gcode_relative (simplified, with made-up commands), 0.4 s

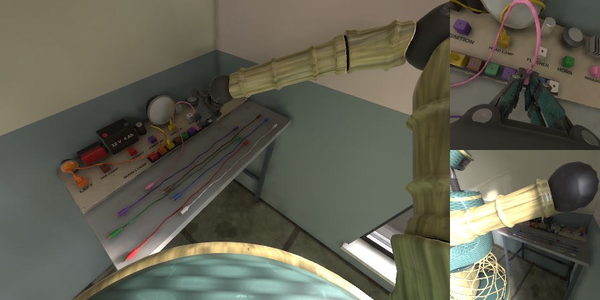R 751 128 76, 37 44 -82, 77 -64 1, 11. Base. Camera 130 2 567, 68 2 -74, 3 -100 0

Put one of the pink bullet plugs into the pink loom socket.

G91 G1 X0.1 Y-0.4 Z-18.9 A0.4 B0.1 C-0.4 S0.0
